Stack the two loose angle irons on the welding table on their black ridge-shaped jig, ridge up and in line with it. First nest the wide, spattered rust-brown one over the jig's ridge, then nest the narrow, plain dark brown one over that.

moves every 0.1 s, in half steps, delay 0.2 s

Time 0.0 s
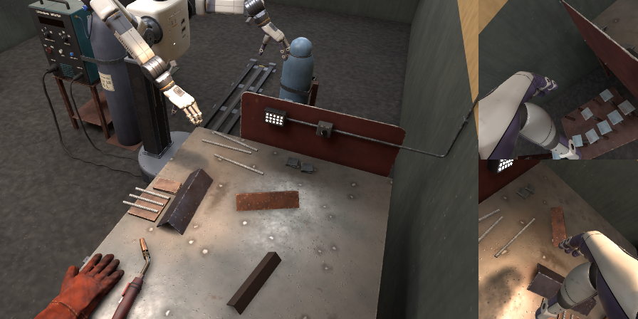C543 R449706532500600500593500463096t515488623i521606624m504606625r487607622l472604602e374601566 L537683622500600500407500536096t515512623i521394624m504394625r487393622l472396602e516662710

hold
B500498501
B500493505
B500486510
B500478515
B500470519
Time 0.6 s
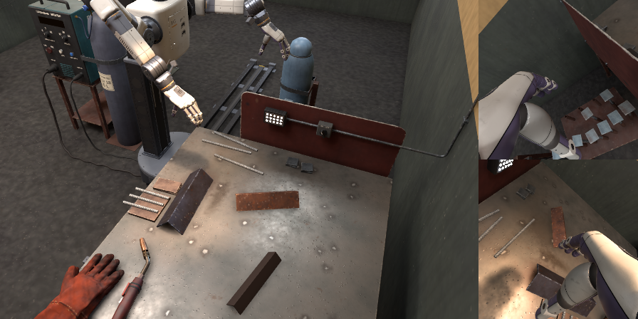C543 R449706532500600500593500464096t515488623i521606624m504606625r487607622l472604602e374601565 L537683622500600500407500536096t515512623i521394624m504394625r487393622l472396602e516662709

B499463523
B498458528
B497452532
B496446535
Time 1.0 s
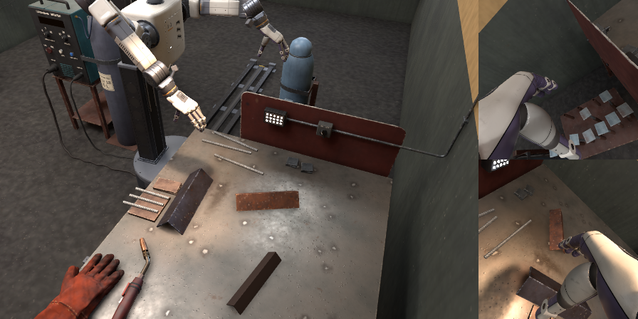C543 R454706522500600500595500470096t515488623i521606624m504606625r487607622l472604602e376601553 L536683617500600500405500530096t515512623i521394624m504394625r487393622l472396602e510662705

B494441538
B491438540
B489434543
B487431545
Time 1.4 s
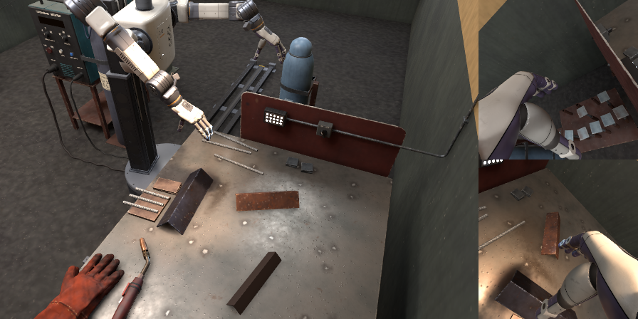C543 R460706508500600500598500480096t515488623i521606624m504606625r487607622l472604602e379601531 L531683611500600500402500520096t515512623i521394624m504394625r487393622l472396602e497662696

B484430546
B481429547
B479429547
B477432545
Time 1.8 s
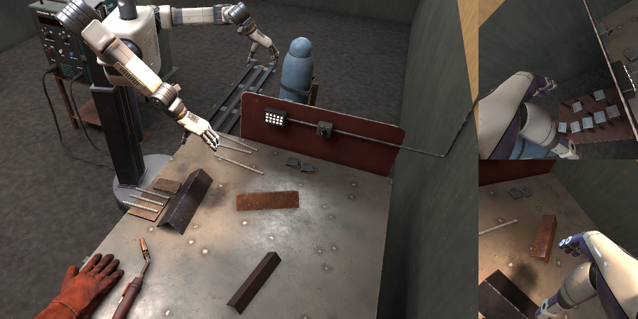C543 R466706491500600500600500493096t515488623i521606624m504606625r487607622l472604602e384601504 L523683604500600500400500506096t515512623i521394624m504394625r487393622l472396602e479662683

B475435544
B474438543
B474442541
B473446539
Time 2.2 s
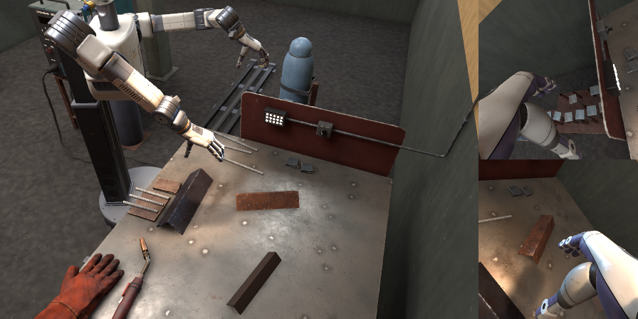C543 R471706476500600500600500507096t515488623i521606624m504606625r487607622l472604602e388601478 L512683595500600500400500493096t515512623i521394624m504394625r487393622l472396602e457662668

B474452536
B475457533
B477463529
B480468525
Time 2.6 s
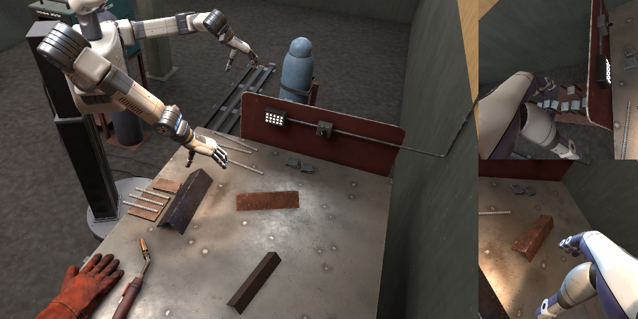C543 R473706466500600500598500518096t515488623i521606624m504606625r487607622l472604602e391601458 L500683589500600500402500481096t515512623i521394624m504394625r487393622l472396602e438662654

B483474520
B487481515
B491487511
B495494506
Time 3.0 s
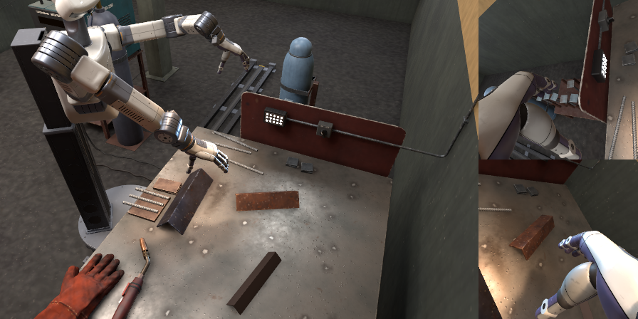C543 R474706461500600500597500525096t515488623i521606624m504606625r487607622l472604602e393601446 L493683585500600500403500475096t515512623i521394624m504394625r487393622l472396602e425662645

hold
hold
hold
hold
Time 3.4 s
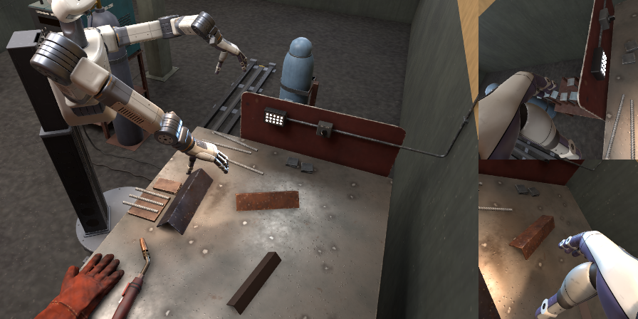C543 R474706460500600500596500527096t515488623i521606624m504606625r487607622l472604602e394601442 L491683585500600500404500473096t515512623i521394624m504394625r487393622l472396602e421662643

hold
hold
hold
hold
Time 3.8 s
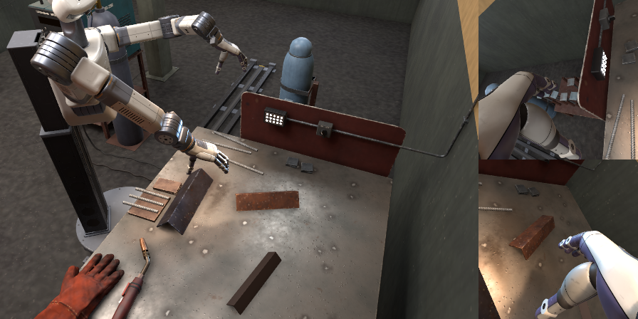C543 R474706460500600500596500527096t515488623i521606624m504606625r487607622l472604602e394601443 L491683585500600500404500473096t515512623i521394624m504394625r487393622l472396602e421662643

R502500500
R508498500502500498500
R520494501504500492500
R534490499504500486500
R550484496507502480500
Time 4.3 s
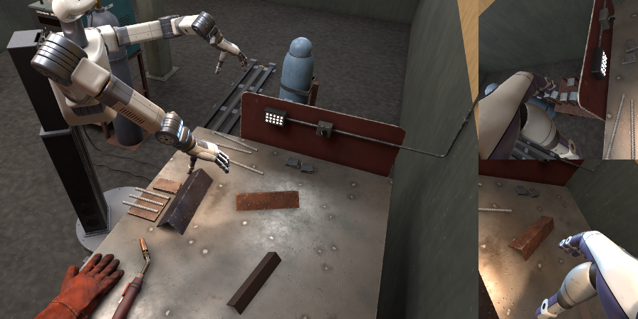C543 R476706461501600501596499527096t515488623i521606624m504606625r487607622l472604602e394602442 L491683585500600500404500473096t515512623i521394624m504394625r487393622l472396602e421662643

R562478494509504474500
R574472488511506468500
R583468481513510464500
R589466471513514462500e506570448
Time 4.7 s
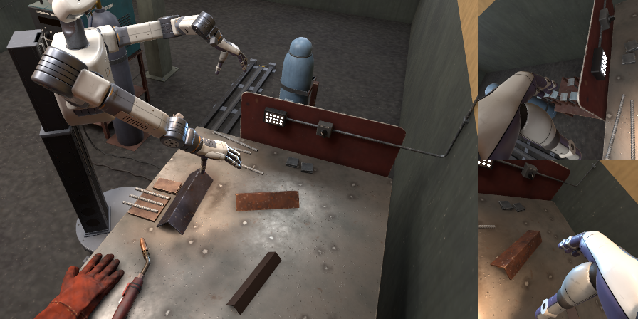C543 R488702460517598506595482524096t515488623i521606624m504606625r487607622l472604602e394607437 L491683585500600500404500473096t515512623i521394624m504394625r487393622l472396602e421662643

R591464459511518462500e506580446
R592462443511524462500e508588448
R590462423509532462500e509598452
R585470405505538466500e513606458
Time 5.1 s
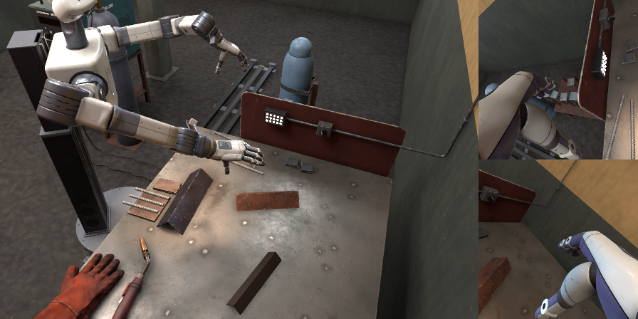C543 R507694453543590512589456511096t515488623i521606624m504606625r487607622l472604602e396621426 L491683585500600500404500473096t515512623i521394624m504394625r487393622l472396602e421662643

R575484390505544474500e515614464
R560506382507548482500e517620473
R544530375508550492500e519620483
R530544369504548502500e522612493
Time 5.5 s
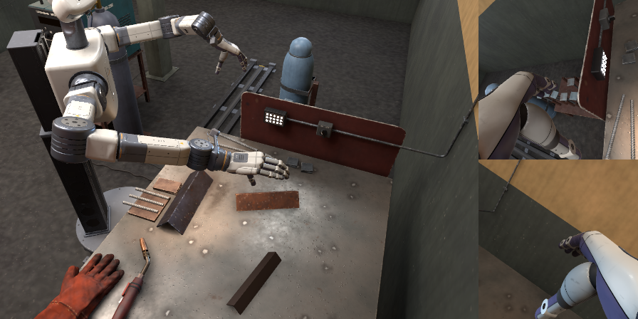C543 R524689435562579503578439488096t515488623i521606624m504606625r487607622l472604602e398642418 L491683585500600500404500473096t515512623i521394624m504394625r487393622l472396602e421662643

R516554370500546512500
R502570382499540522500
R489592402505534528500e527594517
R482608425509528534500e529588523
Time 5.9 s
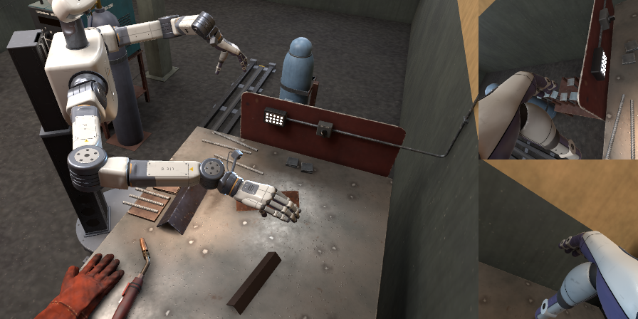C543 R531699405557581482570442458096t515488623i521606624m504606625r487607622l472604602e403665416 L491683585500600500404500473096t515512623i521394624m504394625r487393622l472396602e421662643

R477618451513518536500e529580527
R477614475517510537500e529568529
R474614495519506535500e525562531
R476602511519500531500e523552529
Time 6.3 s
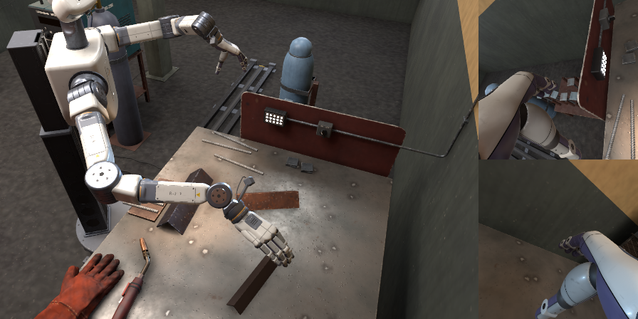C543 R526722391532593482573464442096t515488623i521606624m504606625r487607622l472604602e409683420 L491683585500600500404500473096t515512623i521394624m504394625r487393622l472396602e421662643

R477590521517496527500e521546527
R483572523515494522500e517534525
R487554522513494516500e515524518
R492534516510496510500
